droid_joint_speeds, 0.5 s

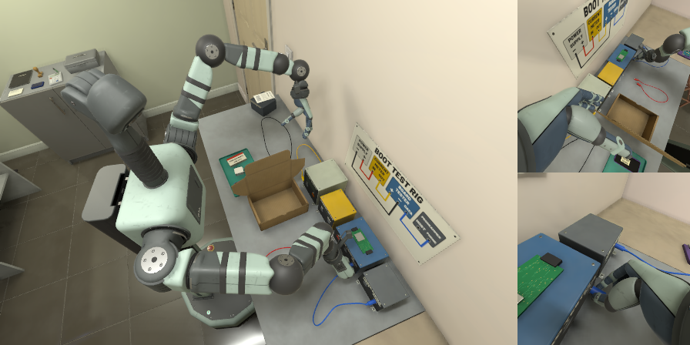R joints 86 13 57 68 59 28 58, 615 -163 50, 43 30 -85, 25 -95 -21, 0, tips 11 30 104, 13 49 106, 6 38 53, -9 36 48. L joints 150 28 0 88 -8 -66 -1, 471 250 373, -61 -42 -68, -79 23 57, 81, tips 13 10 103, 18 -89 104, 3 -89 105, -11 -90 102. Torso joints 806. Base. Camera 351 -406 1034, -3 59 -81, 99 -8 -10

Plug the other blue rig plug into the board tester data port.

[-0.02, -0.06, 0.00, -0.11, -0.02, -0.04, -0.04, 1.00, 0.003, 0.004, -0.003, 0.003, -0.004, -0.004, 0.000, 0.000, 0.000, 0.000, 0.000, 0.000, -0.01, 0.00, 0.01, -0.01, 0.00, -0.01, 0.00, 0.00, 0.000, 0.000, 0.000, 0.000, 0.000, 0.000, 0.000, 0.000, 0.000, 0.000, 0.000, 0.000, 0.000, 0.000, 0.000, 0.000]
